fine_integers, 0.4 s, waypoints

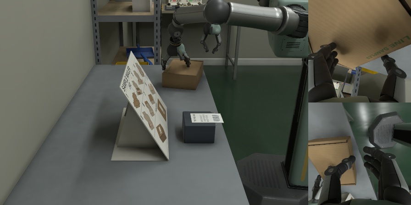R 418 -98 157, 0 0 -100, -100 8 0, 20, tips 0 -20 145, 23 18 147, 0 18 146, -23 18 147. L 597 6 92, 4 -44 -90, 90 40 -16, 113, tips 0 66 145, 23 -64 146, 0 -65 147, -23 -65 147. Base. Camera 391 1701 624, 17 -90 -40, -98 -18 -1
41761,-9761,15661,21248,-23099,35,2004,0,-1964,14500,2303,1773,14682,0,1809,14647,-2303,1774,14670,59673,646,9191,14882,23919,-5258,11299,0,6592,14511,2303,-6365,14641,0,-6477,14699,-2303,-6483,14715,0,0,0

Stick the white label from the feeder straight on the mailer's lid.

41801,-9747,15640,21244,-23099,35,2012,0,-2035,14499,2303,1769,14719,0,1761,14701,-2303,1807,14680,60381,1006,13573,14915,23793,-4980,8589,0,5373,14517,2303,-4785,14668,0,-4898,14701,-2303,-5035,14718,-43,-41,5
